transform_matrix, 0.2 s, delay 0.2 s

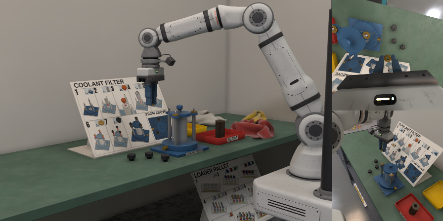R 519 309 198, -1 1 -100, -28 96 1, 21. Camera -604 1277 401, 72 -67 -16, -68 -73 -1
matrix: -0.961 -0.277 -0.011 0.519 -0.277 0.961 0.012 0.309 0.007 0.015 -1.000 0.198; gripper: 0.021

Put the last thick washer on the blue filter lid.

matrix: -0.999 -0.051 -0.002 0.552 -0.051 0.999 0.008 0.203 0.002 0.008 -1.000 0.193; gripper: 0.015
